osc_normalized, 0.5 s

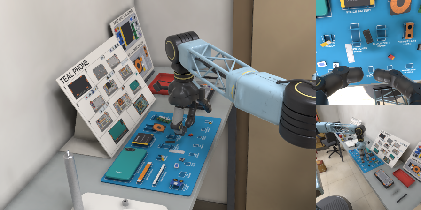R 587 143 63, 1 -2 -100, -20 -98 1, 16, tips 0 -21 158, 30 125 157, 0 19 160, -30 124 157. Camera 318 1273 759, 27 -85 -46, -96 -27 -7

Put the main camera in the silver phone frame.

[-0.029, 0.444, -0.147, -0.001, -0.012, -0.037, 0.79, 0.000, 0.000, 0.000, 0.000, 0.000, 0.000, 0.000, 0.000, 0.000, 0.000, 0.000, 0.000]
